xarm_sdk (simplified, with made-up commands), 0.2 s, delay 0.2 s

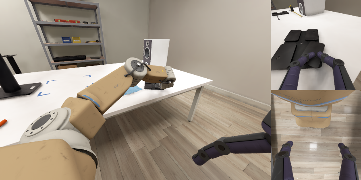R 316 43 187, -16 0 -99, 0 100 0, 126, tips 0 -74 146, 0 74 147. L 693 628 25, 51 70 -49, 81 -58 2, 5, tips 0 11 146, 0 -10 147. Camera 176 82 363, 41 79 -46, 89 -46 0
right.set_servo_cartesian([315.7, 42.9, 186.7, 180.0, -9.5, -180.0])
right.set_gripper_position(850)
right.move_thumb(0.0, -74.4, 146.1)
right.move_index(0.0, 73.6, 146.7)
left.set_servo_cartesian([693.2, 628.1, 24.9, 178.1, -60.4, 56.1])
left.set_gripper_position(31)
left.move_thumb(0.0, 11.4, 146.4)
left.move_index(0.0, -9.8, 146.9)

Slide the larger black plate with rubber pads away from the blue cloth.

right.set_servo_cartesian([316.0, 43.0, 186.5, 180.0, -9.5, -179.9])
left.set_servo_cartesian([697.3, 566.2, 16.8, 179.5, -56.1, 55.9])
left.set_gripper_position(18)
left.move_thumb(0.0, 12.5, 147.3)
left.move_index(0.0, -7.1, 146.1)
